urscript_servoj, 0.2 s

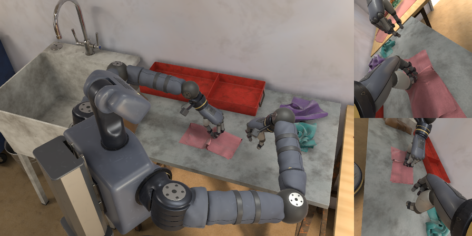R joints 77 38 -72 88 100 -70 -37, 558 -98 100, 0 -1 -100, 14 99 -1, 19, tips 15 23 124, 15 71 125, 6 43 74, -9 40 66, -21 39 60. L joints 80 45 -90 105 84 -48 -4, 512 85 38, -1 0 -100, -44 90 1, 0, tips 17 -46 122, 24 -57 124, 5 -54 123, -10 -43 56, -22 -42 51. Torso joints 607. Base. Camera -229 -694 1141, 43 59 -68, 77 -63 -6
servoj([1.3364, 0.6618, -1.2529, 1.5306, 1.7475, -1.2156, -0.6451]) # right
rq_move(204) # right
set_thumb([0.015, 0.023, 0.124]) # right
set_index([0.015, 0.071, 0.125]) # right
set_middle([0.006, 0.043, 0.074]) # right
set_ring([-0.009, 0.040, 0.066]) # right
set_little([-0.021, 0.039, 0.060]) # right
servoj([1.3936, 0.7856, -1.5727, 1.8410, 1.4642, -0.8446, -0.0732]) # left
rq_move(255) # left
set_thumb([0.017, -0.046, 0.122]) # left
set_index([0.024, -0.057, 0.124]) # left
set_middle([0.005, -0.054, 0.123]) # left
set_ring([-0.010, -0.043, 0.056]) # left
set_little([-0.022, -0.042, 0.051]) # left
set_torso([0.607])
set_base([0.000, 0.000, 0.0000])

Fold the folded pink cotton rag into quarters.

set_thumb([0.015, 0.022, 0.124]) # right
set_index([0.014, 0.071, 0.125]) # right
set_middle([0.006, 0.043, 0.075]) # right
set_ring([-0.010, 0.040, 0.066]) # right
servoj([1.4023, 0.7870, -1.5664, 1.8474, 1.4701, -0.8555, -0.0675]) # left
set_thumb([0.018, -0.064, 0.112]) # left
set_index([0.022, -0.047, 0.121]) # left
set_middle([0.005, -0.045, 0.119]) # left
set_little([-0.021, -0.041, 0.052]) # left
set_base([0.000, 0.000, 0.0002])
